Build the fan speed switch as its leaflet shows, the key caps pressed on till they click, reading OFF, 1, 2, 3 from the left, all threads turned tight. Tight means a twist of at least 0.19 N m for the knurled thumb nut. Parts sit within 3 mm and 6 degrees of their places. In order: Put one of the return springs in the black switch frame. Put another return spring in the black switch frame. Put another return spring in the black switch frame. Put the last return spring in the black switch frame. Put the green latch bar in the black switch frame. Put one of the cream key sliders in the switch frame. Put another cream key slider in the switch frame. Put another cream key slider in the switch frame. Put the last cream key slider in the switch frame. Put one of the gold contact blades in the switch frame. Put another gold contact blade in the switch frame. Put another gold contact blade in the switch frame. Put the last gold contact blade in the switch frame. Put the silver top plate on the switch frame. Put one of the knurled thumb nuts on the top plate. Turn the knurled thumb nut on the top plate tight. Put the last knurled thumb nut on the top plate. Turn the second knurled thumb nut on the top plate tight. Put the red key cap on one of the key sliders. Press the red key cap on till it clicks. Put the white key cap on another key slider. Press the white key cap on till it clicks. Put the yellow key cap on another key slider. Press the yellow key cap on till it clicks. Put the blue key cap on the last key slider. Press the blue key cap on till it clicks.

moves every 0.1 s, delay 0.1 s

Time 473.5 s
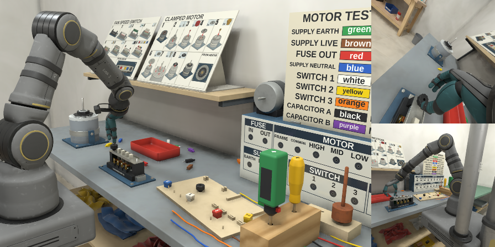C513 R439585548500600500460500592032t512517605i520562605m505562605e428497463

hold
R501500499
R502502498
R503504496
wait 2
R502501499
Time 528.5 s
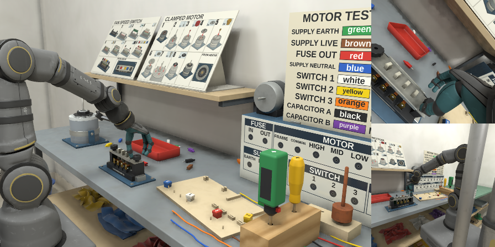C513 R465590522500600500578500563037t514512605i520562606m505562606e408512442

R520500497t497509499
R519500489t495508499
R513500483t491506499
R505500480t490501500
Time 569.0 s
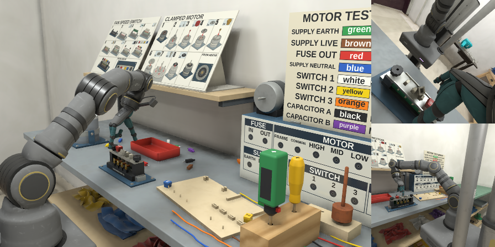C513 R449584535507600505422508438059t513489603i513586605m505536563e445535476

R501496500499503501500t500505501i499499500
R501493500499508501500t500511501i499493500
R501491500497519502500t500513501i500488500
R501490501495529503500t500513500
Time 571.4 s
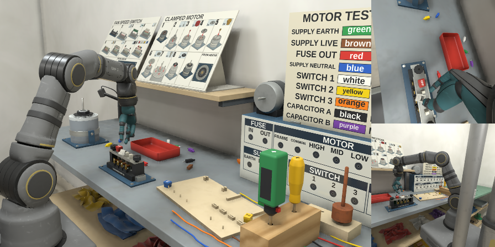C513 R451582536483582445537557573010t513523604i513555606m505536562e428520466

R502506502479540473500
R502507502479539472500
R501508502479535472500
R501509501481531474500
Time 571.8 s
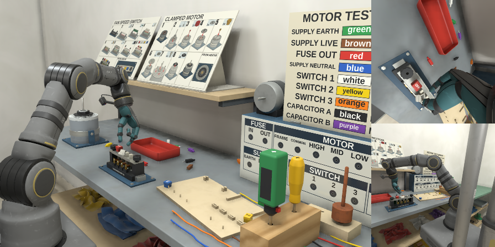C513 R451584537478573436578553534010t513523604i513555606m505536562e426527478

R500509501485524479500
R500508500489517485500
hold
R501503499
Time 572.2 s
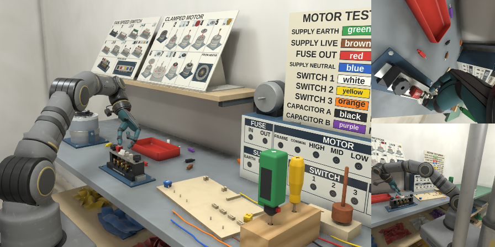C513 R451587537476567430593537504010t513523604i513555606m505536562e424538489

hold
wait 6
R501499499
hold
hold
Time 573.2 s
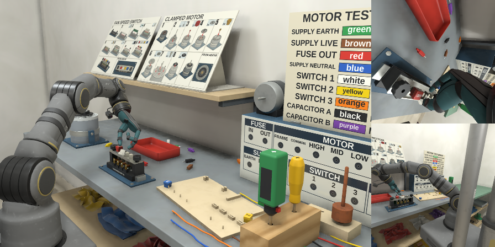C513 R451587537476567429594535502010t513523604i513555606m505536562e423540491

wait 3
R500501497500500499500
R499503495499500498500
R499505492
R498507491499500498500
R498507492
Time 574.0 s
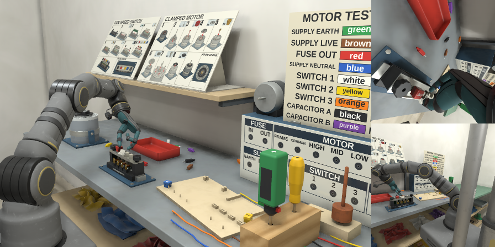C513 R451588536477566429594534502010t513523604i513555606m505536562e423538490

R498506493
R499504495
hold
hold
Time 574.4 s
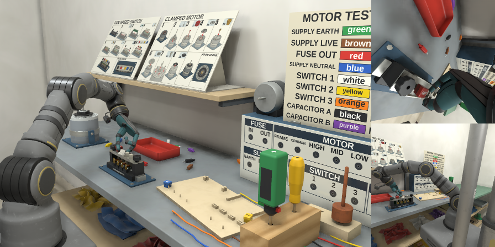C513 R450590534478566429594533501010t513523604i513555606m505536562e422536488

hold
hold
hold
hold
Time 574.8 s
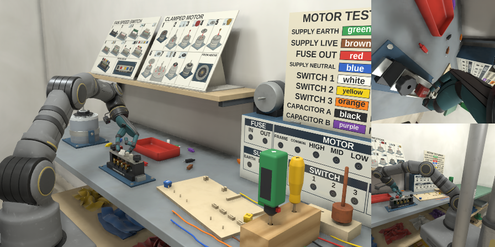C513 R450590533478566428594533501010t513523604i513555606m505536562e422536488

Rt500505500i500495500
hold
Rt500505500i500494500
Rt500501500i501493500
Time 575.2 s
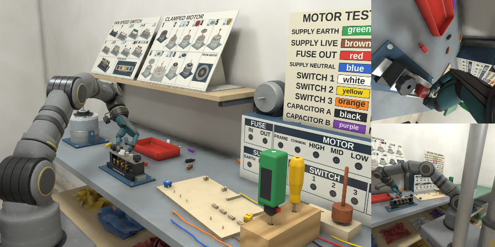C513 R450590533478566429594533501006t513526605i513552606m505536562e422536488

Rt501504499i501495499
Rt501508498i501492497m500500498
Rt501509497i501494497m500500497
Rt501511497i501492497
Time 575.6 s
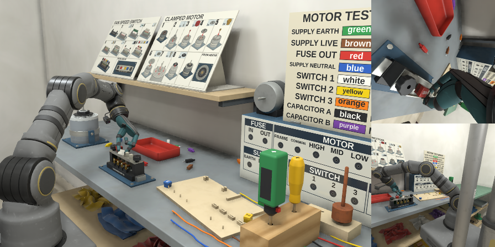C513 R450590533478566428594533501004t513526605i513550606m505536562e422536488

Rt500510498m500500497
hold
hold
Rt501509498m500500497
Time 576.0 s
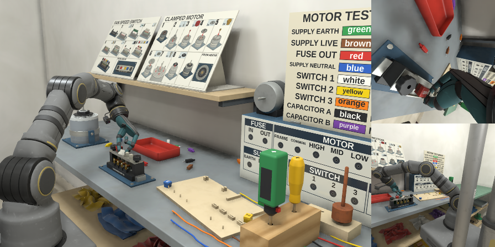C513 R450590533478566428594533501003t512527605i513550606m506537558e422536488

hold
R501499499
R501498499
R501496499
R500493499
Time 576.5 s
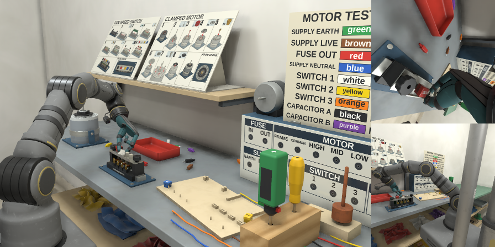C513 R450590533478566428594533501003t512527605i513550606m506537555e422536488

R499490498
R499487498
R500485498501500500500
R501483497
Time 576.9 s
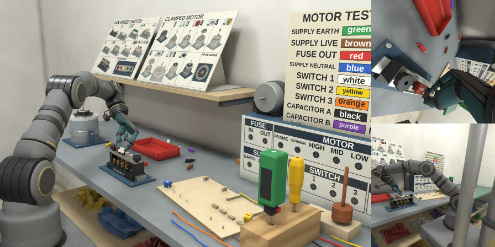C513 R450588533478566429594533502003t512527605i513550606m506537555e422535487

R506482494505501500500
R515483487512502501500
R526486479520502501500
R535490471526502502500t502509497m500501499
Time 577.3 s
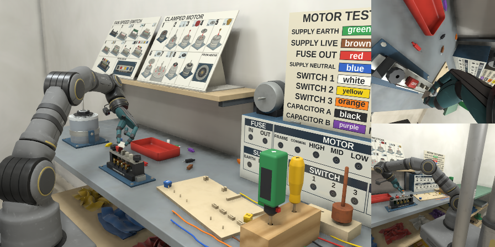C513 R451583532478570432594533502003t512527605i513550606m506537555e422532484

R539496467531503502500
R541501464533503502500
R542504463534503502500
R543507463535503502500
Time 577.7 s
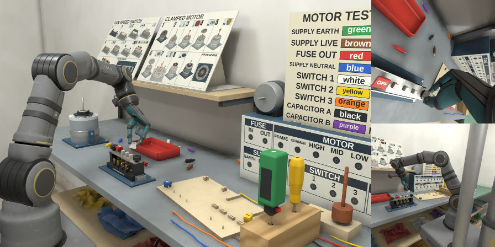C513 R462581523474586457594533510004t513527605i513550606m506538554e423519466

R543509463535503502500
R543511464535503501500
R542512464534503501500
R542514464534503501500
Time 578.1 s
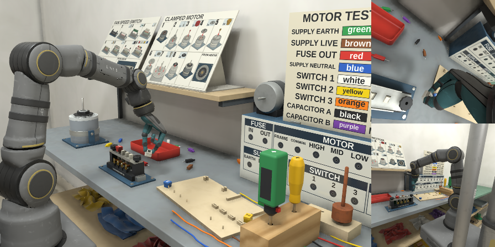C513 R475585513471595492593530519004t513527605i513550606m506538554e419513448

R543515464534503501500
R543516463534504501500
R544517463534504500500
R544518463533505500500
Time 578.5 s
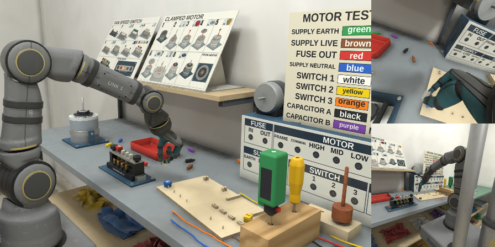C513 R488590503468590528593525527004t513527605i513550606m506538554e418512441

R545519464534505499500
R546520465534505499500
R545520466534504498500
R543520468531504498500
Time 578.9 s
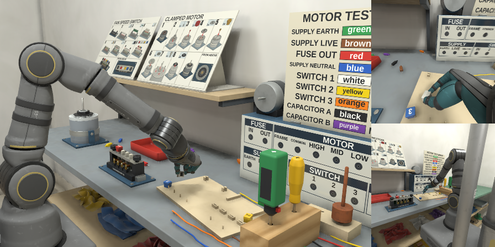C513 R501596493468574559594517530004t513527605i513550606m506538554e428514446

R536519472527504498500
R526517479520503498500
R516513486514502499500
R508508493
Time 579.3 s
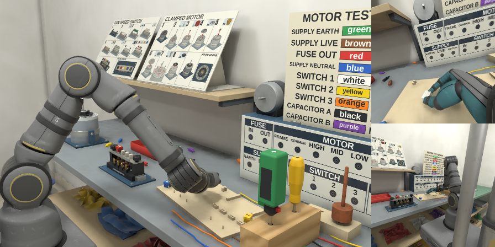C513 R513601484471553580595506530004t513527605i513550606m506538554e446523449

hold
R501502500
hold
hold
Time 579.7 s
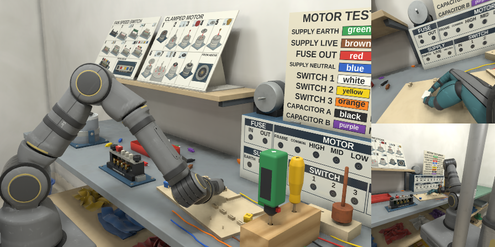C513 R515603483472548583595503530004t513527605i513550606m506538554e451526449

hold
hold
hold
hold
hold
R500500501
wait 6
R500501500500500499500
R499503500500501497500
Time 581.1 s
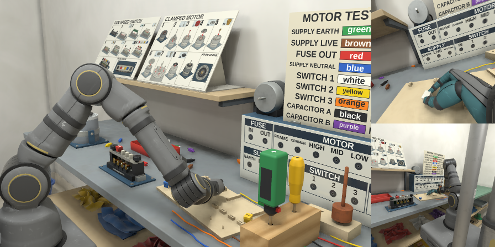C513 R515603483472548583595503530004t513527605i513550606m506538554e451526449

R499505500500501496500
R499505500500500496500
R500504500500500497500
R500502500500500498500
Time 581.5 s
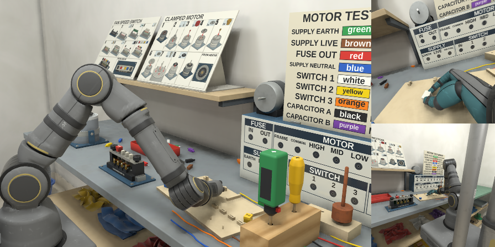C513 R515605483475549584596500529004t513527605i513550606m506538554e451526449

hold
Rt500509498
hold
hold
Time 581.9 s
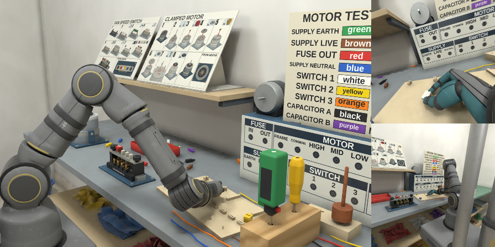C513 R514605483475549584596499529004t513527605i513550606m506538554e452527449

Rt500505499i501496499
Rt501500500i500499500
Rt501499500i500501500
Rt501498500i500501500
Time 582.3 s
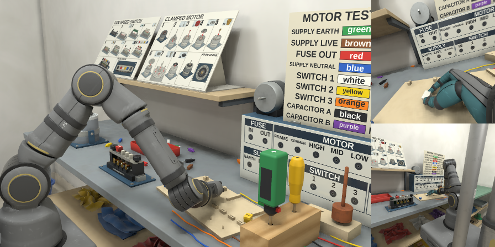C513 R514605483475549584596499529005t513526605i513551606m506538554e452527449

Rt500498500i500502500
Rt500497500i500503500
Rt500493499i500508499m500500502
Rt500495499
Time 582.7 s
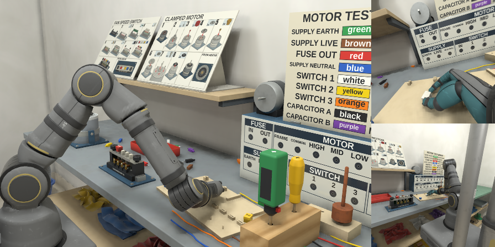C513 R514605483475549584596499529010t513523605i513554606m506538554e452527449

Rm500498504
Rm500499506
hold
hold
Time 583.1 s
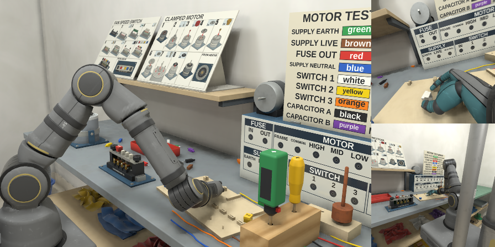C513 R514605483475549584596499529016t513519604i513560605m506536560e452527449

Ri500499500m500500502
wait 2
R500497501496500499500
R500495502491500497500
R499494503482500494500
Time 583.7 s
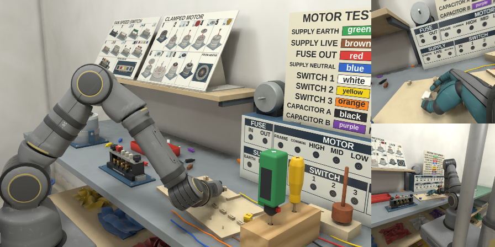C513 R515605483476551583596499529016t513519604i513559605m506536563e451526449

R499494505476500492500
R498495505471500491500
R498496506469500490500
R498496506468500490500
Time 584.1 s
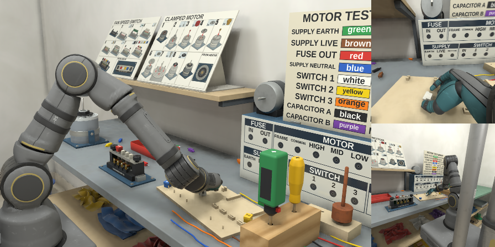C513 R514604484480572567595499530016t513519604i513559605m506536563e443521450

R499496506468500490500
R499496506468500490500
R498497506468500489500
R499497507468500489500
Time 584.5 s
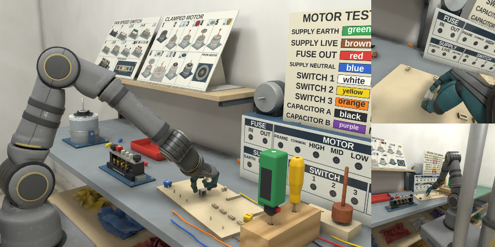C513 R513604485488592538595500530016t513519604i513559605m506536563e433517450

R499498508468500489500
R500498509468499488500e478504535
R500499509468499488500
R500498508468499488500
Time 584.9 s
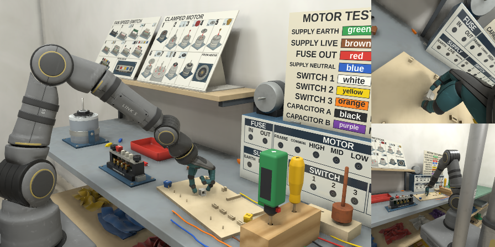C513 R513605486499600504595500531016t513519604i513559605m506536563e427516454

R500497507467500488500
R499497507467500488500
R499498508467500488500
R498499508468500489500
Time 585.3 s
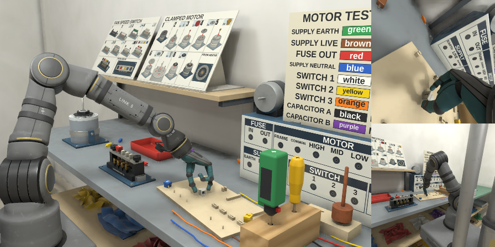C513 R513604487511594469595499532016t513519604i513559605m506536563e417522474

R498501507468500490500
R499502506472501491500
R499502504477501492500
R500502502485500495500
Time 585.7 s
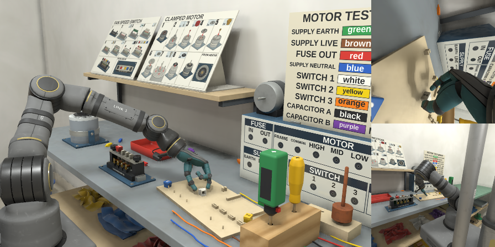C513 R513604489520578440595500532016t513519604i513559605m506536563e407538490

hold
hold
R500500500
hold
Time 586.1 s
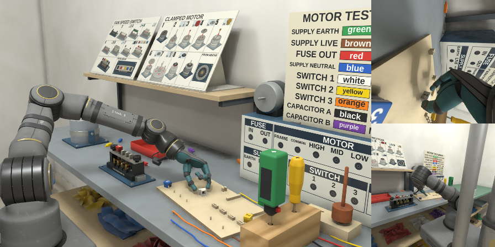C513 R513604489523571433595500532016t513519604i513559605m506536563e405545495

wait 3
R501500499
hold
hold
R501500499
hold
hold
R501502498500501500500
R502503497500502500500
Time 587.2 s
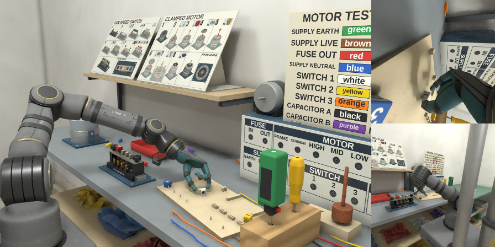C513 R513604489523571433595500532016t513519604i513559605m506536563e405545495

R502505496501503500500
R502505495501503500500
R501504496
hold
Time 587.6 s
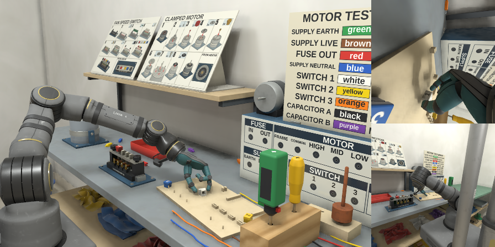C513 R513605488521571433595500530016t513519604i513559605m506536563e406545495

R501501499500501500500
hold
hold
hold
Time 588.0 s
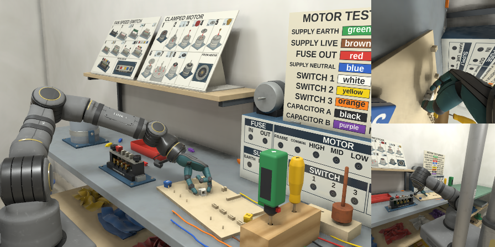C513 R513606487521571433596499529016t513519604i513559605m506536563e406546496

Rt500502500i500499500
Rt500504500i500497500
Rt500504500i500497500
Rt500504500i500496500
Rt500504500i500497500
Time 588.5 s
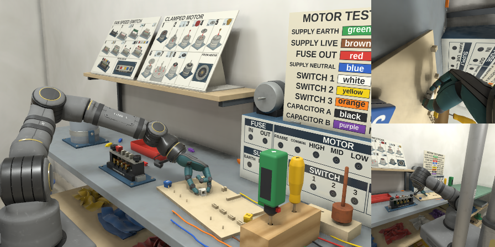C513 R513606487520571433596499528011t513523604i513557605m506536563e406546496

Ri500496500
Rt500501500i500499500
Rt500505499i500495499m500500498
R500499499t501507498i501493498m500500497
R501495499503500501500t500507498
R501491498508500503500t500508498i501492498m500500497
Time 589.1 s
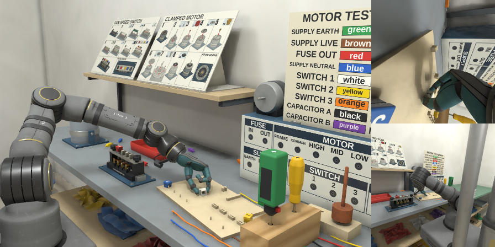C513 R513606487520571433596500528008t513525604i513554605m506536560e406546496

R501490497517500506500
R502492495525500508500m500500497
R502494494530499510500t501508498
R502495493533499511500
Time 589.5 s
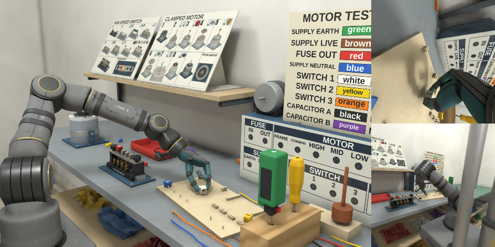C513 R513604487516583447596500528008t513525604i513554605m506536557e408537490

R502496493534499511500m500500497
R502496493535500511500
R502497493535500511500
R502496493535500511500
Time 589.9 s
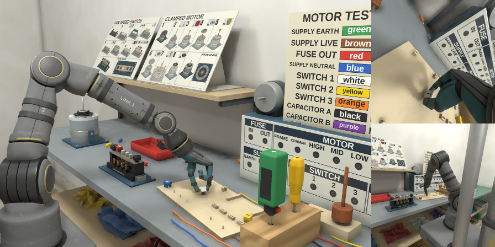C513 R513604486504598481596502529008t513525604i513554605m506536554e418521472

R502495493535499511500m500501499
R502496494535499510500
R502497494535499510500
R503499495535500510500
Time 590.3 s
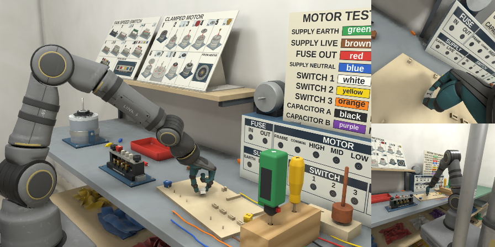C513 R513604485491598518595503530008t513525604i513554605m506537553e428516452

R504501495536500510500
R504502495535500509500e530511501
R504502495532500508500
R503502496526500506500
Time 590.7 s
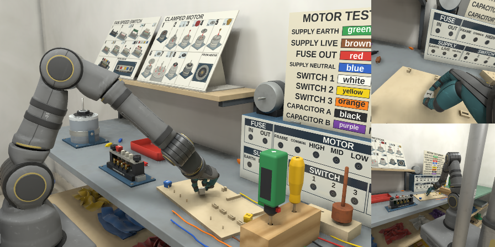C513 R513604485481583552595502531008t513525604i513554605m506537553e435517449

R502501497517500504500
R501501498
hold
hold
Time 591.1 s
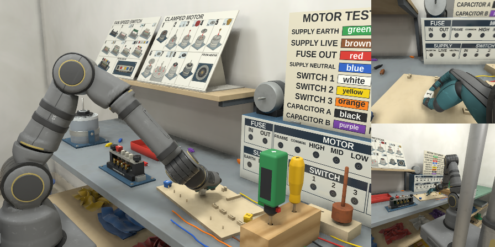C513 R513604484478571567595500532008t513525604i513554605m506537553e442520449

hold
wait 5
R501502500
R501504500
hold
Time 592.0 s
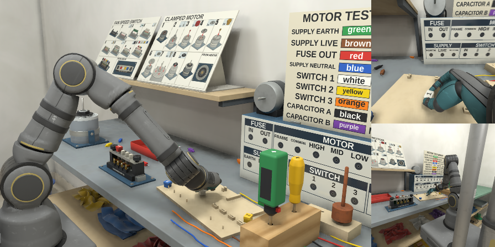C513 R513604484477571567595500532008t513525604i513554605m506537553e442520449

R500503500
R500501500
hold
hold
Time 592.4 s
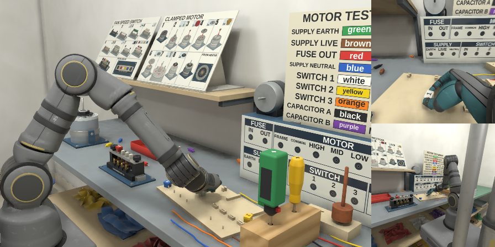C513 R513605484477571567595500532008t513525604i513554605m506537553e443521450

Rt500504499i500496499
Rt500499500i500499500
Ri500501500
Rt500499500i500502500
Rt500498500i500502500
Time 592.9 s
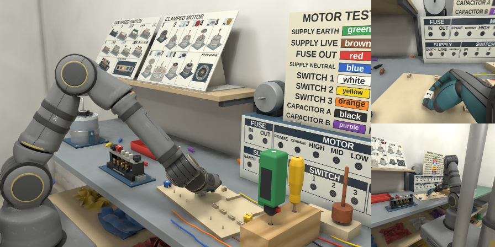C513 R513605484477571567595500532010t513523604i513555605m506537553e443521450

Rt500497500i500503500
Rt500497500m500500501
Rt500497500i500502500m500499504
Rm500500505
Rm499500505
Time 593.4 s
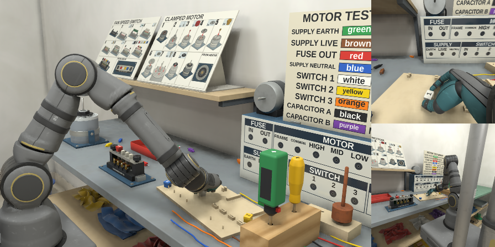C513 R513605484477571567595500532015t512520604i513559605m506537555e443521450

Rm499500505
Rm500499503
Rm500500502
Rm500500502
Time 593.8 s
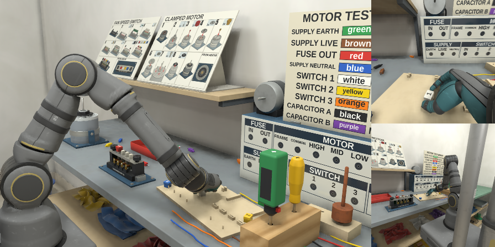C513 R513605484477571567595500532016t512519604i513559605m505536561e443521450

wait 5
R500495500
R500490500
R500486500
R500486500
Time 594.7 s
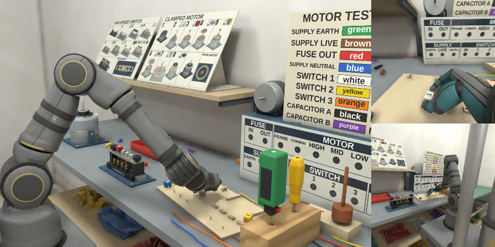C513 R513604484477571567595500532016t512519604i513559605m505536562e442520449

R501489500
hold
hold
hold
